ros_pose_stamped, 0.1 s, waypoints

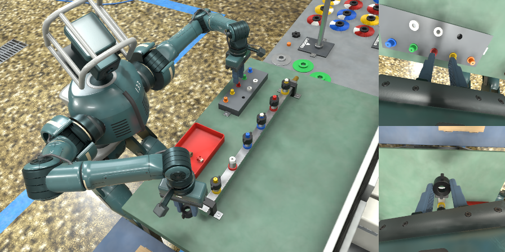R 494 -197 156, 0 0 -100, -97 -25 0, 31. L 317 396 92, 0 -1 -100, 1 -100 1, 28. Base. Camera 828 -512 986, -44 50 -74, 82 56 -11
right_pose: {position: {x: 0.4942, y: -0.1969, z: 0.1558}, orientation: {x: -0.792, y: 0.610, z: 0.000, w: 0.000}}
right_gripper: {position: 0.0313}
left_pose: {position: {x: 0.3166, y: 0.3958, z: 0.0918}, orientation: {x: 1.000, y: 0.006, z: -0.001, w: 0.003}}
left_gripper: {position: 0.0281}
base: {forward: 0.0000, left: 0.0000, turn_left: 0.000}

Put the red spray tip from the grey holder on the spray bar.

right_pose: {position: {x: 0.4943, y: -0.1962, z: 0.1560}, orientation: {x: -0.794, y: 0.607, z: -0.001, w: 0.000}}
right_gripper: {position: 0.0000}
left_pose: {position: {x: 0.3089, y: 0.4123, z: 0.0817}, orientation: {x: 1.000, y: 0.007, z: -0.003, w: -0.001}}
base: {forward: 0.0000, left: -0.0001, turn_left: 0.000}
